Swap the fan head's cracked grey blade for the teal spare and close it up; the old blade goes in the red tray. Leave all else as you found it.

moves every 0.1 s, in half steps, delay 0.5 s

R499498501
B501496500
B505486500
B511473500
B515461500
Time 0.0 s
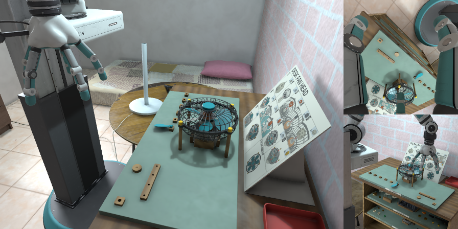C531 R439557378500600500540500591158t500410647i585472647m553573647r447573647l415472647e414429452

B519452499
B521447499
B521446500
B520448500
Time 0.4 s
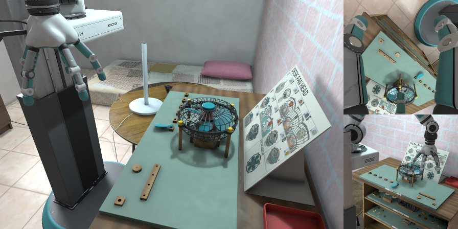C531 R438556370500600499540500591158t500410647i585472647m553573647r447573647l415472647e413429446

B518453500
B515461500
B510472500
B505486499
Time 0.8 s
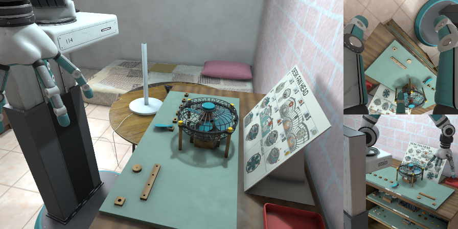C531 R437557347500600500541500591158t500410647i585472647m553573647r447573647l415472647e412429422

hold
hold
hold
hold
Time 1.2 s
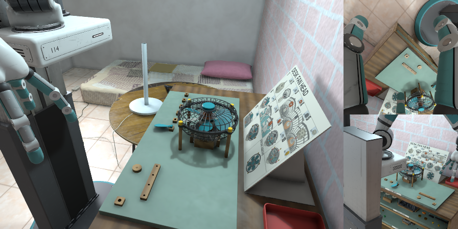C531 R436557327500600500541500591158t500410647i585472647m553573647r447573647l415472647e411429403

hold
hold
hold
hold
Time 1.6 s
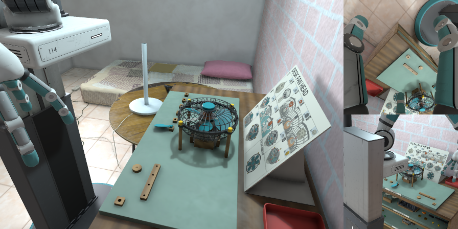C531 R436556328500600500541500591158t500410647i585472647m553573647r447573647l415472647e411429402

hold
hold
Re498504504
R499498501e497510508
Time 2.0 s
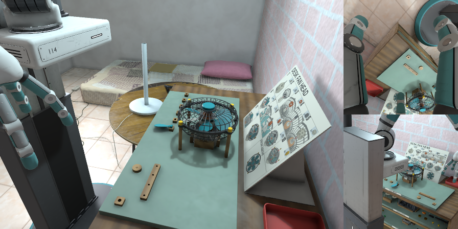C531 R436557327500600500541500591158t500410647i585472647m553573647r447573647l415472647e411429402

Re497514511
Re497516511
Re495518512
Re495522515
R500496500e495526518
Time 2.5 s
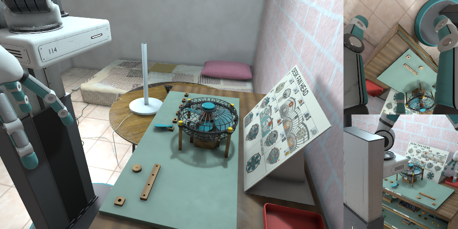C531 R436557327500600500541500591158t500410647i585472647m553573647r447573647l415472647e411430403

Re493528519
Re493530519
Re493532519
Re493534519
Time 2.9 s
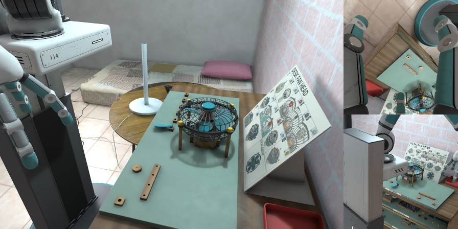C531 R436556327500600500541500591158t500410647i585472647m553573647r447573647l415472647e410434406

Re493536519
Re495536518
Re493536517
Re495536515
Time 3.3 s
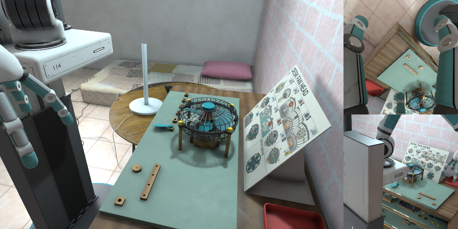C531 R436556327500600500541500591158t500410647i585472647m553573647r447573647l415472647e408441410

Re495536515
Re495536515
Re495538512
Re495538512
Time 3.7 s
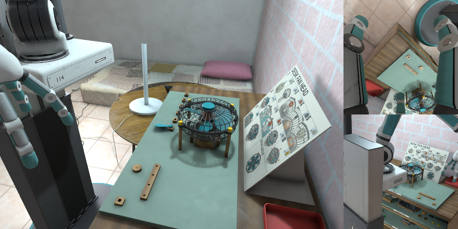C531 R436556327500600500541500591158t500410647i585472647m553573647r447573647l415472647e407449414

R499500501e495538512
Re497538511
Re497532508
Re498526507
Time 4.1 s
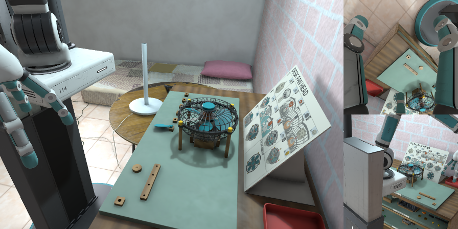C531 R436556327500600500541500591158t500410647i585472647m553573647r447573647l415472647e406457417

Re498520504
Re500516503
hold
R499502501e500508500
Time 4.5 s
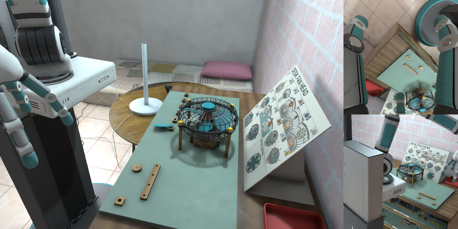C531 R436556327500600500541500591158t500410647i585472647m553573647r447573647l415472647e405465420

Re500508500
hold
hold
hold
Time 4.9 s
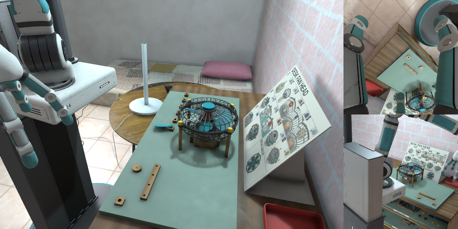C531 R436556327500600500541500591158t500410647i585472647m553573647r447573647l415472647e405468421

R500500500
Ri503499499l497499499
Ri512496494l488496494
Ri519494489l481494489
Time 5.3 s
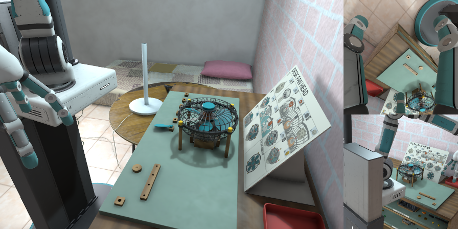C531 R436556327500600500541500591158t500410647i585472647m553573647r447573647l415472647e405469421

hold
Ri513496491l487496491
Ri511497492l489497492
Ri508497493l492497493
hold
Rt500501500i502499498m499499500r501499500l498499498
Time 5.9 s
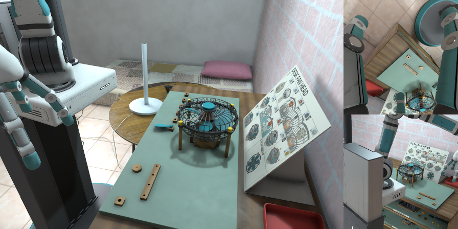C531 R436556327500600500541500591158t500410647i601467638m553573647r447573647l399467638e405469421

R506492513t500504500m497496500r503496500
R517484531499502499500t500508500m496494500r504494500
R534494556497504497500t500510500m495492500r505492500
R548518578497506497500t500510500m494492500r506492500
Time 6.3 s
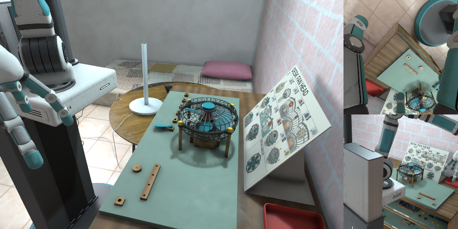C531 R436556327500600500541500591158t500410647i611464630m553573647r447573647l389464630e405469421

R556530589497506497500t500508500m494492500r506492500
R558532591497506497500t500506500m494492500r506492500
R556532589499506496500t500505500m494491500r506491500
R556534589499506496500t500506500m494491500r506491500
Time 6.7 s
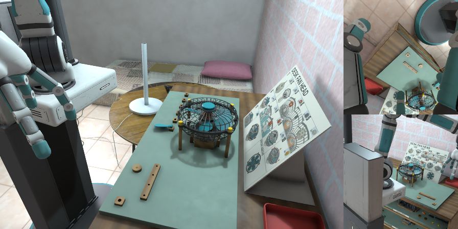C531 R440555334501600499542501591148t500418647i613463629m548566647r452566647l387463629e403469427

R558534588497506494500t500507500m494491500r506491500
R558532588497506494500t500508500m493491500r507491500
R556532589499506496500t500508500m493491500r507491500
R556534589499504496500t500508500m493491500r507491500
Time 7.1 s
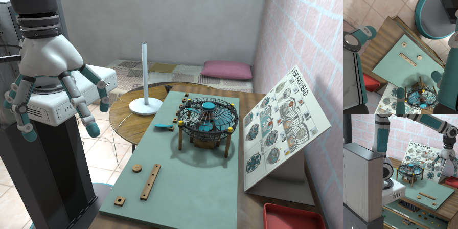C531 R453562354503600496547502588125t500428647i613463629m541556647r459556647l387463629e398468437

R558534588499504496500t500508500m493491500r507491500
R558532588500506494500t500508500m493491500r507491500
R559532589499506493500t500508500m493490500r507490500
R558532588497506494500t500509500m493490500r507490500
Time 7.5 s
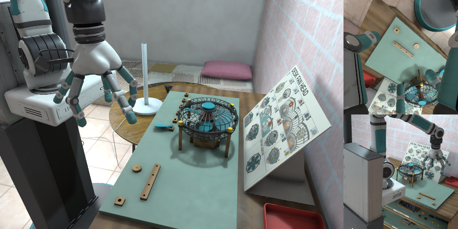C531 R466570374505600494551503586101t500437647i613463629m533545647r467545647l387463629e393469441

R558532588499506496500t500510500m493490500r507490500
R558534588499506496500t500511499m493490499r507490499
R561534588500506494500t500512499m493490499r507490499
R561532588500506494500t500512500m493490500r507490500
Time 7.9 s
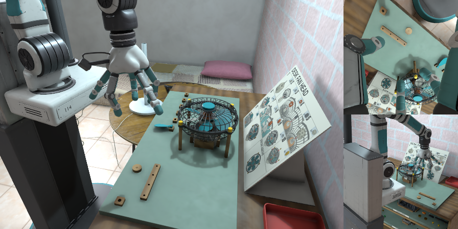C531 R479577394508599491555503584077t500447647i613463629m525535647r475535647l387463629e392469438

R561532588500504494500t500511500m497496500r503496500
R558534588499504496500t500511500m497496500r503496500
R558532588497506494500t500511500m498497500r502497500
R559532589499506493500t500509500m499499500r501499500
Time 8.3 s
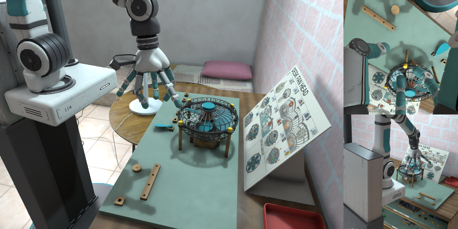C531 R494586416511599488559503580045t500462646i613463629m516522647r484522647l387463629e400468434

R558532588500506494500t500508496i498501502m494492496r506492496l502501502
R555532582499506496500t500501500i501500500m499499500r501499500l499500500
R544532563t500502501
R526530538500502497500t500511495i498501502m495493495r505493495l502501502
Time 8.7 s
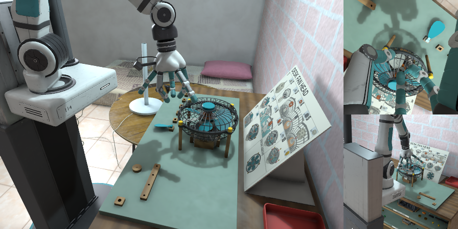C531 R505592434513598486562503578030t500474647i613463629m513517647r487517647l387463629e416470435

R511518515t500499500i499500500m501501500r499501500l501500500
R501506504t500498501i501500499l499500499
Ri504499497r497505503l496499497
Ri503499498l497499498
